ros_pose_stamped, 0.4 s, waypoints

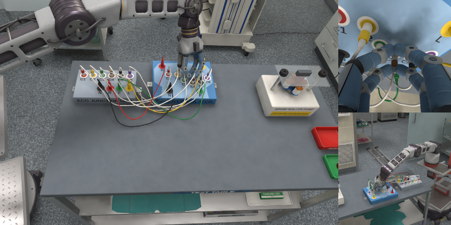R 1066 -19 71, 1 -43 -90, 99 11 -4, 0, tips 18 -7 146, 18 5 146, -18 8 146, -18 -10 146. Base. Camera 705 -570 767, 25 49 -84, 93 -35 8
pose: {position: {x: 1.0659, y: -0.0195, z: 0.0715}, orientation: {x: 0.648, y: 0.729, z: -0.161, w: 0.152}}
gripper: {position: 0.0000}
thumb: {thumb_x: 0.0183, thumb_y: -0.0065, thumb_z: 0.1459}
index: {index_x: 0.0184, index_y: 0.0054, index_z: 0.1458}
middle: {middle_x: -0.0184, middle_y: 0.0079, middle_z: 0.1456}
ring: {ring_x: -0.0184, ring_y: -0.0097, ring_z: 0.1461}
base: {forward: 0.0000, left: 0.0000, turn_left: 0.000}

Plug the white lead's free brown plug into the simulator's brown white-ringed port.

pose: {position: {x: 1.0659, y: -0.0195, z: 0.0715}, orientation: {x: 0.649, y: 0.728, z: -0.160, w: 0.152}}
gripper: {position: 0.0034}
thumb: {thumb_x: 0.0182, thumb_y: -0.0121, thumb_z: 0.1461}
index: {index_x: 0.0184, index_y: 0.0114, index_z: 0.1458}
middle: {middle_x: -0.0184, middle_y: 0.0117, middle_z: 0.1456}
ring: {ring_x: -0.0184, ring_y: -0.0116, ring_z: 0.1461}
base: {forward: -0.0002, left: -0.0006, turn_left: 0.000}
